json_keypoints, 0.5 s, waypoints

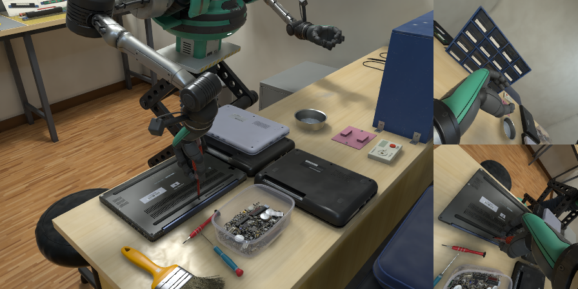R 337 -525 83, 31 3 -95, -91 31 -28, 10, tips 15 32 124, 23 58 125, 6 56 124, -10 44 56, -22 42 50. L 363 212 207, 37 -93 -2, -93 -36 -3, 42, tips 15 -18 124, 23 -75 126, 6 -75 125, -10 -40 66, -21 -39 60. Base. Camera 764 -1092 584, -47 72 -51, 84 54 -2
{"right": {"points": [299.6, -528.4, 196.7, 350.1, -529.2, 86.9, 323.4, -519.9, 78.5], "thumb": [14.7, 32.5, 123.7], "index": [23.2, 57.7, 125.0], "middle": [5.6, 56.3, 124.1], "ring": [-10.1, 44.1, 55.9], "little": [-21.6, 42.3, 50.4]}, "left": {"points": [318.9, 323.4, 209.2, 334.0, 200.5, 205.8, 391.5, 223.0, 207.8], "thumb": [14.5, -18.1, 124.5], "index": [23.2, -74.8, 125.6], "middle": [5.9, -74.9, 125.4], "ring": [-10.2, -40.4, 66.1], "little": [-21.4, -38.8, 59.6]}, "base": [0.0, 0.0, 0.000]}

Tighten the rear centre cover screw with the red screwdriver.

{"right": {"points": [299.7, -523.0, 194.6, 345.2, -529.9, 83.3, 327.9, -520.4, 77.5], "thumb": [16.7, 48.5, 118.7], "index": [21.4, 47.8, 121.1], "middle": [5.6, 51.8, 122.7], "ring": [-9.9, 43.6, 55.7], "little": [-21.2, 42.4, 50.5]}, "left": {"points": [319.6, 323.3, 208.6, 334.1, 200.2, 206.0, 391.9, 222.6, 208.1], "thumb": [14.6, -18.2, 124.5], "index": [23.2, -74.9, 125.5], "middle": [5.9, -75.0, 125.4], "ring": [-10.2, -40.5, 65.6], "little": [-21.1, -38.8, 59.6]}}
